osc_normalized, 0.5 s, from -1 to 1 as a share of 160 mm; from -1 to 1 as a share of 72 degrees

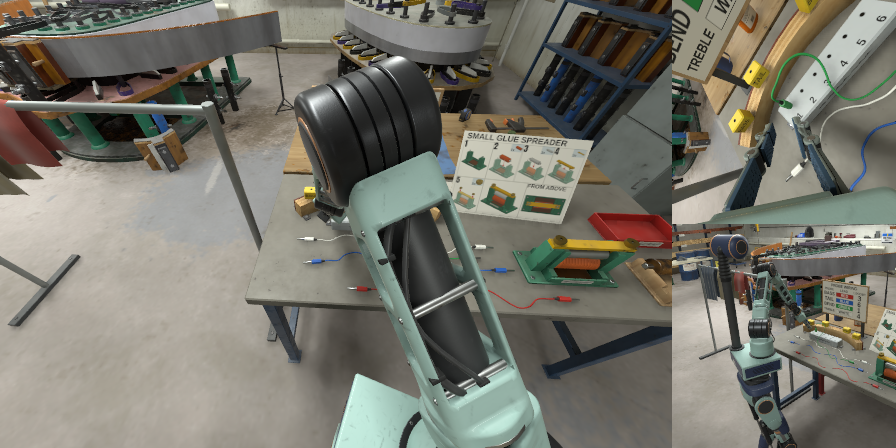R 542 379 121, 60 23 -77, -19 -89 -42, 32. Base. Camera -6 163 710, 62 24 -74, 35 -94 0

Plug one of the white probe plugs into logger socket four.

[-0.218, -0.014, 0.068, 0.298, 0.249, -0.145, 0.54, 0.000, 0.000, 0.000]
